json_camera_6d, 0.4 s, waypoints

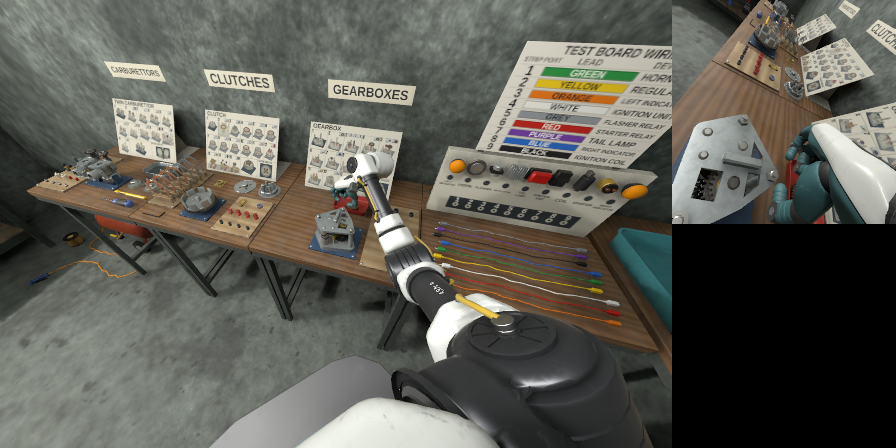R 29 -73 830, 0 68 73, -81 -43 40, 20, tips 16 23 106, 17 71 108, 7 44 74, -10 40 66, -21 39 60. Base. Head -29 46. Camera 688, 0 -69 -72
{"arm": {"position": [0.029, -0.073, 0.830], "rotation": [-0.583, 0.595, -0.552, -0.812, -0.427, 0.397], "gripper": 0.020, "thumb": [0.016, 0.023, 0.106], "index": [0.017, 0.071, 0.108], "middle": [0.007, 0.044, 0.074], "ring": [-0.010, 0.040, 0.066], "little": [-0.021, 0.039, 0.060]}, "base": [0.000, 0.000, 0.000], "head": [-0.499, 0.801]}

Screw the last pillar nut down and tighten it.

{"arm": {"position": [0.028, -0.066, 0.839], "rotation": [-0.582, 0.596, -0.553, -0.813, -0.426, 0.396], "gripper": 0.018, "thumb": [0.017, 0.023, 0.107], "index": [0.017, 0.070, 0.108], "middle": [0.007, 0.043, 0.074], "ring": [-0.010, 0.040, 0.066], "little": [-0.021, 0.039, 0.060]}, "base": [0.000, 0.000, 0.000], "head": [-0.493, 0.796]}
